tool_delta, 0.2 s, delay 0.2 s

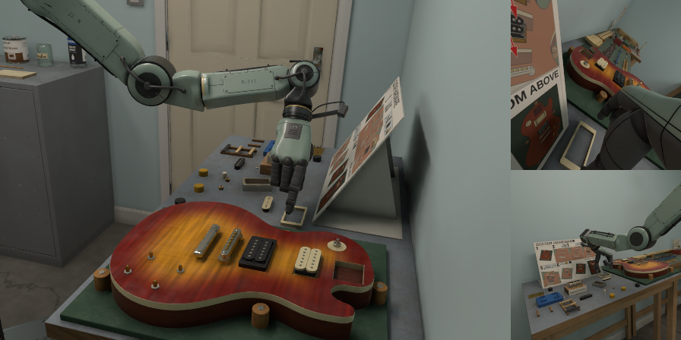R 108 442 911, 0 100 -1, -25 -1 -97, 67, tips 19 -3 149, 19 115 150, 8 52 90, -14 48 79. Base. Camera 498, 2 39 92, 100 -5 0

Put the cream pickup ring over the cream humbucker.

R501501503501499500499t500500500i500500500m500500500r500500500 B500500500
